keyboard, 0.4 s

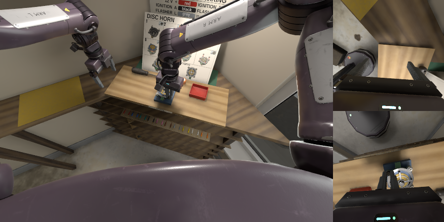R 14 511 387, 0 100 0, -91 0 41, 9. L -297 476 477, 0 100 0, 31 0 95, 110. Base. Camera 589, 0 86 50, 100 0 0

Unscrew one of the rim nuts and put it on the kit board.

R> z15
